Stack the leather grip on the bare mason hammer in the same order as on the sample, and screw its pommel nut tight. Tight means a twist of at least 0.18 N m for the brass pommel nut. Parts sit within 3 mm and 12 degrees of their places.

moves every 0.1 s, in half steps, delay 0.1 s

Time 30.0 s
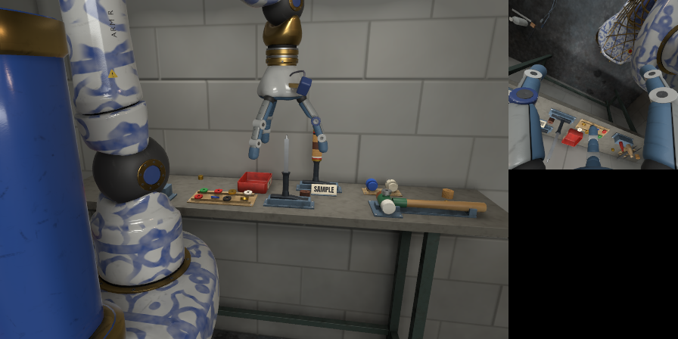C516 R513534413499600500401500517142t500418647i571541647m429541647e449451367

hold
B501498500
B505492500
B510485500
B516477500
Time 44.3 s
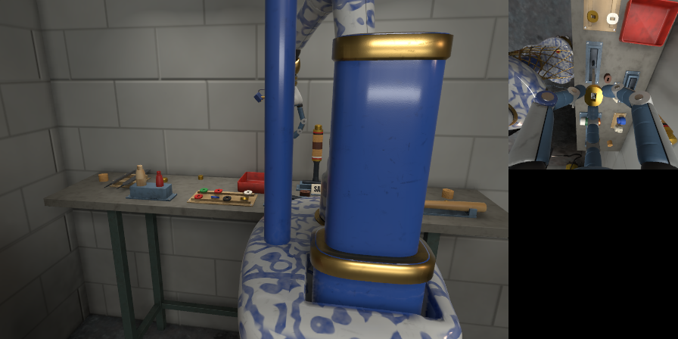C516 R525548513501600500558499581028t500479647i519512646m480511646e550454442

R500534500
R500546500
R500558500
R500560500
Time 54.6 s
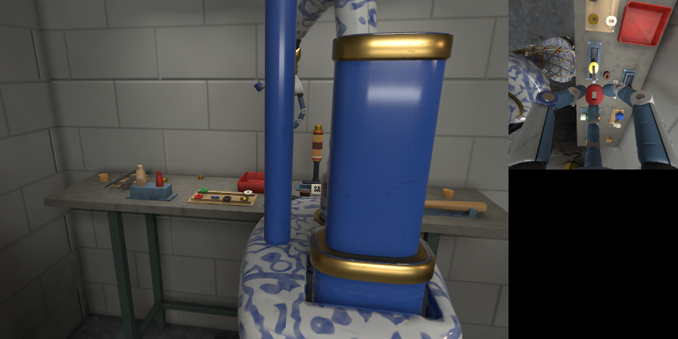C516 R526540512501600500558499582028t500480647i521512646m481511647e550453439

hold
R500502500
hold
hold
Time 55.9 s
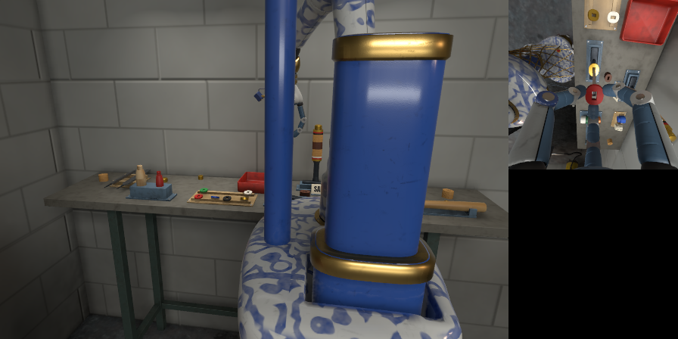C516 R526547512502600500558499581028t500480647i521512646m481511647e550454442

R500524500
R500532500
R500548500
R500560500
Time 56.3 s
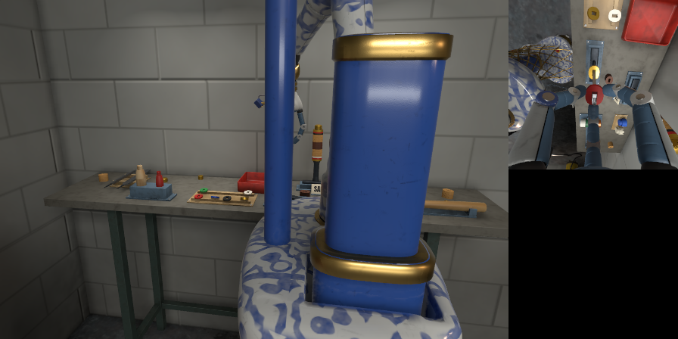C516 R526554512502600500558499581028t500480647i521512646m481511647e549455445

R500560500
R500554500
R500538500t500504498i495496498m504497498
R500524500i496497498
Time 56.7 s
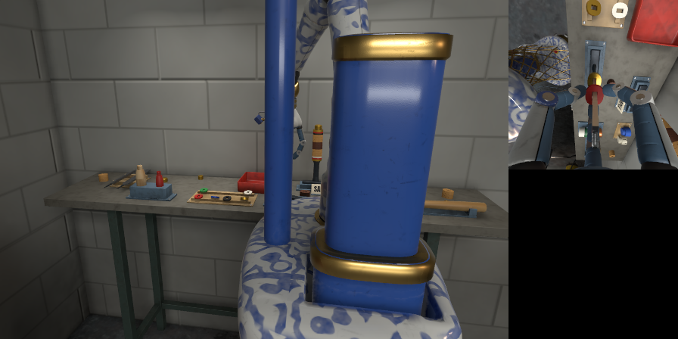C516 R526567512502600499558499581028t500480647i521512646m481511647e548457451

Rt500504499
R500502500
Ri496497499
hold
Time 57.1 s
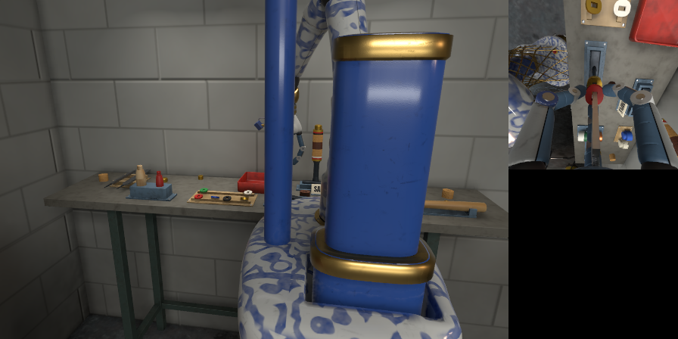C516 R526569512502600500558499581028t500480647i521512646m481511646e548457452

Rt500503499i497498499m503498499
R500498500t500501500i499499500m501499500
Rt500499500i500500499m499500500
R500496500t500499500i501501500m499501500
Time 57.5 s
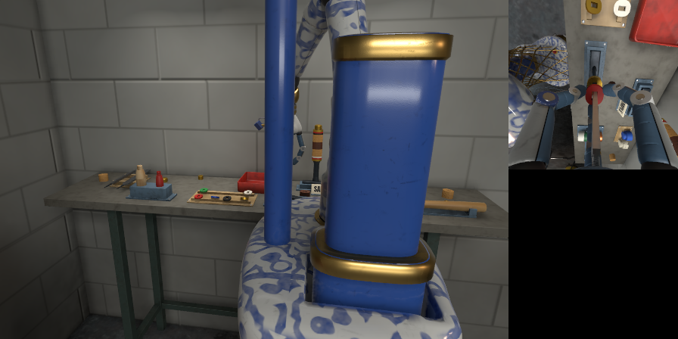C516 R526568512502600500558499581029t500479647i521513646m481511647e548457452

R500496500t500498500i502501500m498501500
R500492500t500497500i502501500m498501500
R500486500t500493500i505503500m495503500
R500468500t500492499i505503500m495503500
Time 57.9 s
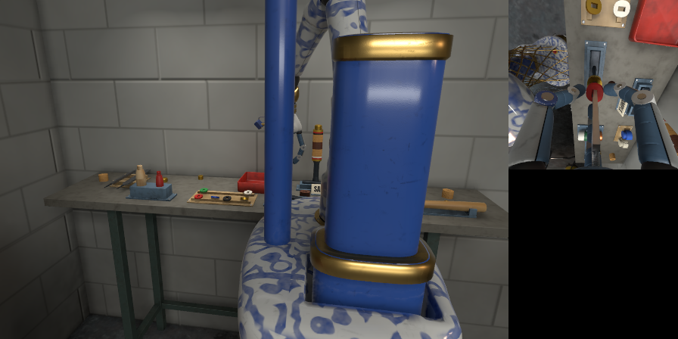C516 R526567512502600500558499581034t500476647i523514646m479512647e548456451

R500450500500502500500i504502500
R500442498500508500500i501500500
R500442500498516500500i499499500
R500442500498526500500
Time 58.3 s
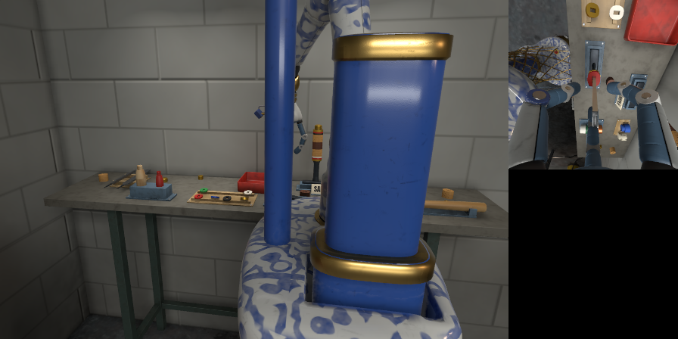C516 R526556512502600500562499579045t500469646i527516646m474515647e549454445

R498442502500534500500
R491444506500536500500
R480450512500536500500
R467466520500536500500
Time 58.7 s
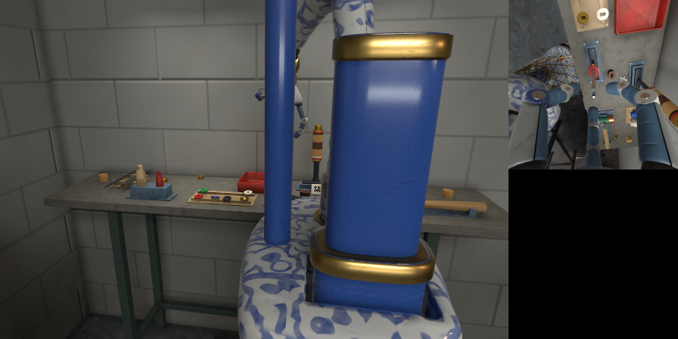C516 R524543513502600499580499560044t500469646i526515646m474515647e549454442

R456484527500536500500
R451502530500538500500
R452516527500536500500
R456528525502536502500
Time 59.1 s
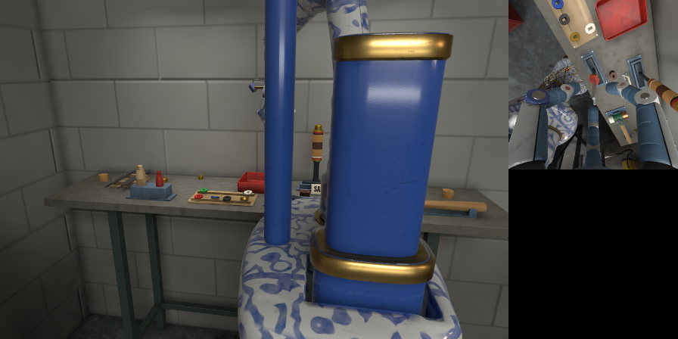C516 R515541519502600498593499536044t500469646i526515646m474515647e545456450

R462538524502536502500
R467542520502536502500
R469546520502536500500
R471548518502536500500
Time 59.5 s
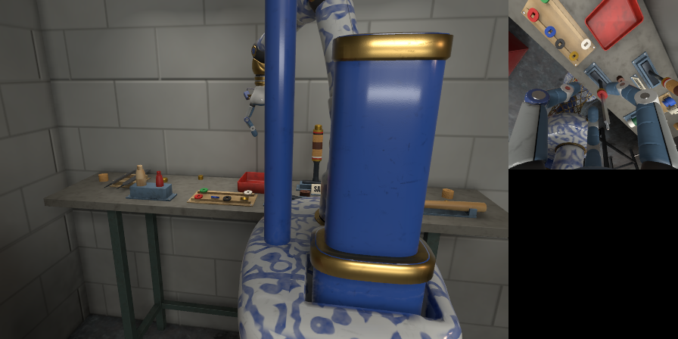C516 R506550524501600499600499508044t500469646i526515646m474515647e541460458

R472550515500536502500
R474550515500538502500
R476550515502536502500
R478554512502536502500
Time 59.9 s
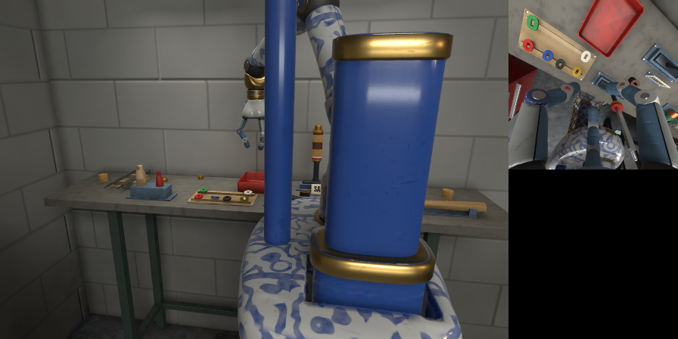C516 R500561527501600498598499480044t500469646i526515646m474515647e535465464

R482554512502536502500
R483554509502536502500
R487556507502536500500
R489558506502534500500
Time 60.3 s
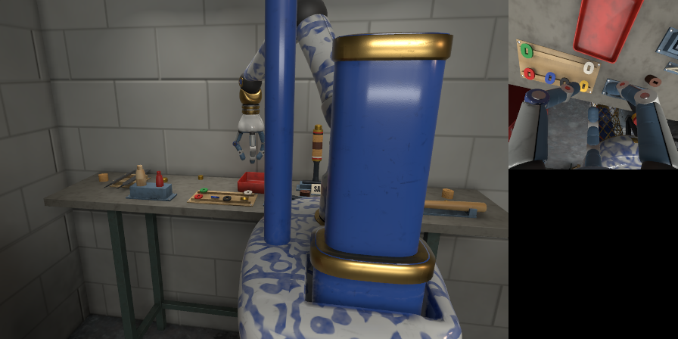C516 R496573530500600499588499453044t500469646i526515646m474515647e530470469

R491556506500528502500
R494550503500520502500
R496542503
R498532500502502500500e499512514
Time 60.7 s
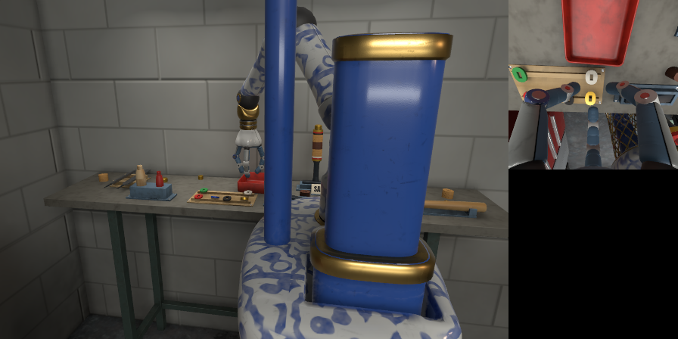C516 R494585531500600499578500437044t500469646i526515646m474515647e526475474

R500520500e502508510
R502510500
R500506500
hold
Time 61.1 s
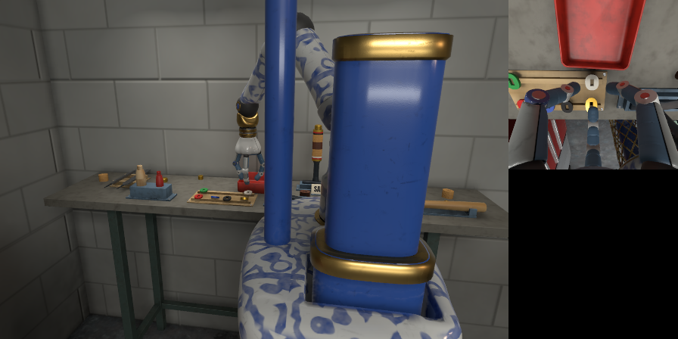C516 R494590531500600500578500437044t500469646i526515646m474515647e526477475

hold
hold
R498516502500502500500
R498536502
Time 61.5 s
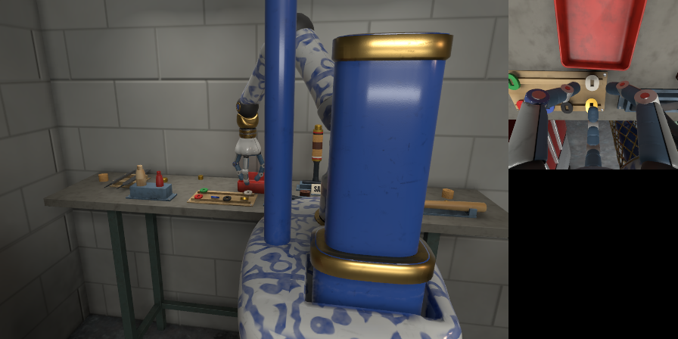C516 R494591531500600500577500437044t500469646i526515646m474515647e525478476

R498544502
R498544500
R498532500
R498520500
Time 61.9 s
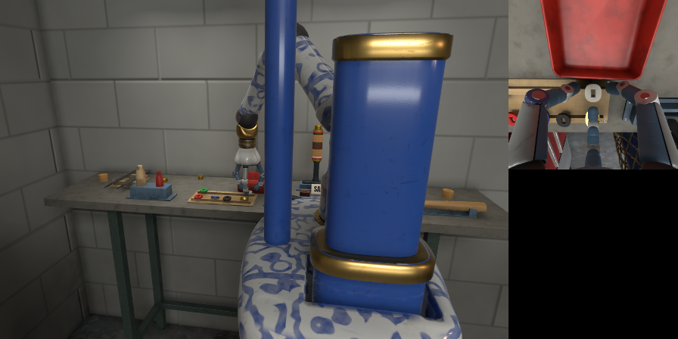C516 R493600531500600500577500436044t500469646i526515646m474515647e523482479

R500508500
hold
hold
Rt500505500i497498500m505497499
hold
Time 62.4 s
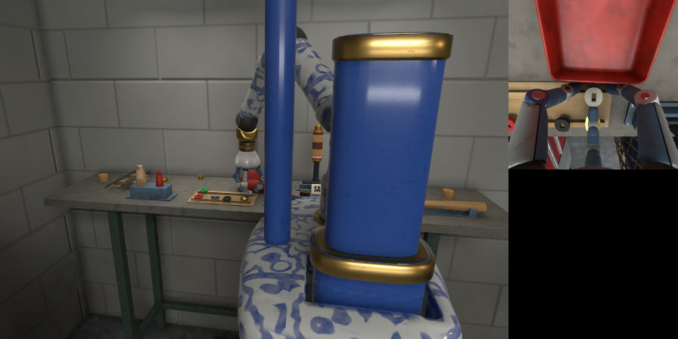C516 R493601531500600500577500436044t500469646i526515646m474515647e523483480

Rt500505500i496498500m505497500
Rt500505500i496498500m504498500
Rt500505500i496498500m504498500
Rt500505500i496498500m504498500
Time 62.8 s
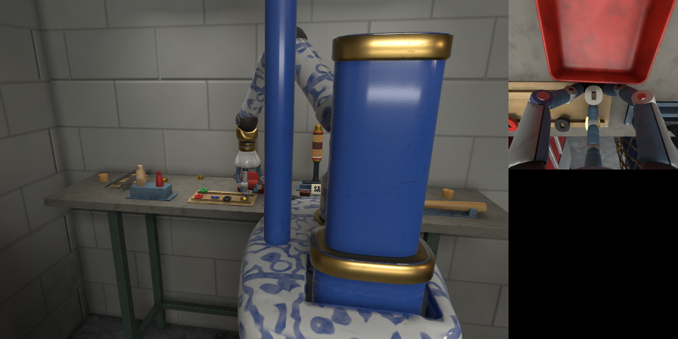C516 R493601531500600500577500436032t500476646i521513646m480511647e523483480

Rt500505500i496498500m504498500
Rt500502499i497498499m503498499
Rt500503498i495496497m506497497
hold
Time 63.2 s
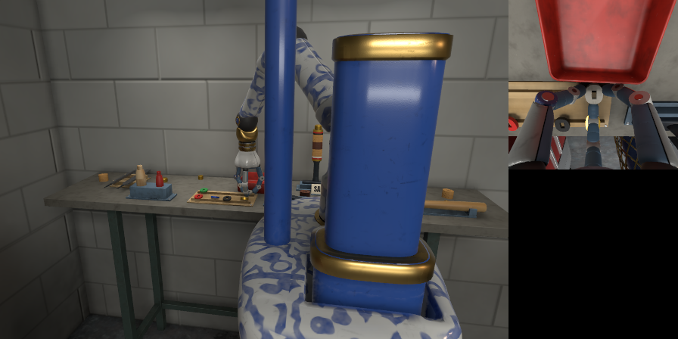C516 R493601531500600500577500436028t500478647i520512647m482511647e523483480

Rt500504498m505497497
Ri495498498m504498498
hold
hold
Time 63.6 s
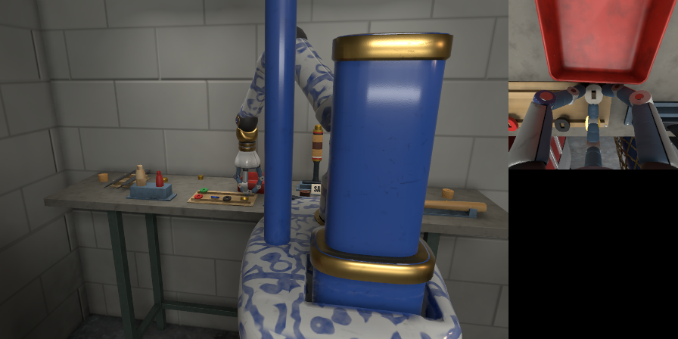C516 R493601531500600500577500436027t500478646i520512646m482510646e523483480

R500482500
R500464500
R502450498500490500500
R504444497500480500500
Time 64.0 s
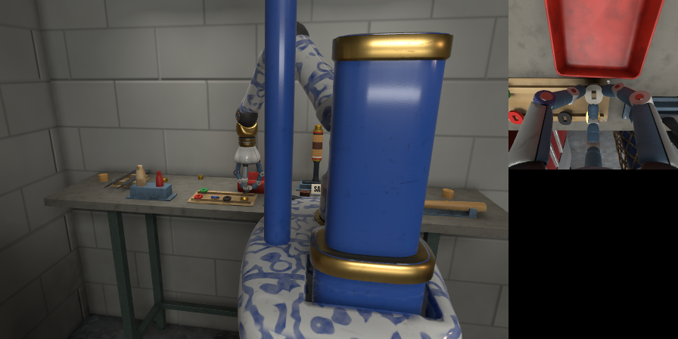C516 R493595531500600500579500439027t500478646i520512646m482510646e524479477

R506442497498472500500
R506442497498466500500
R507442497500464500500
R511444494500464500500
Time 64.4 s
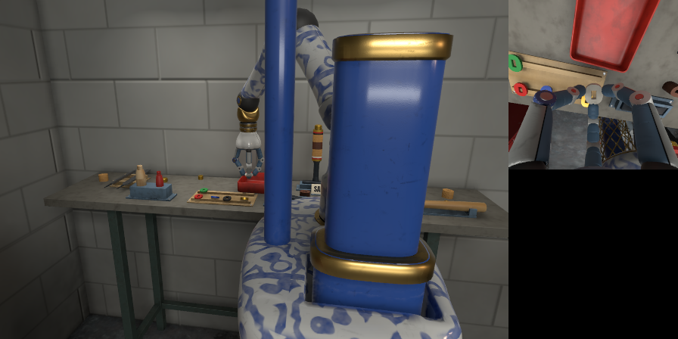C516 R495582531500600500592500460027t500478646i520512646m482510646e529473473

R515444491500464500500
R517446491500464500500
R518446488500464500500
R520448488498464500500
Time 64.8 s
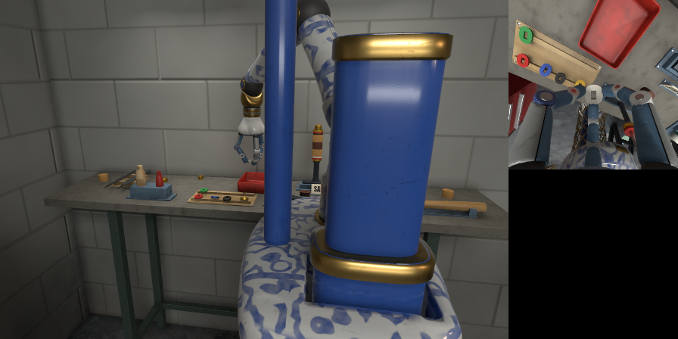C516 R498569528499600501599501487027t500478646i520512646m482510646e535467467

R524448487500462500500
R524448485500464500500
R525448483500464498500
R526452485500464498500
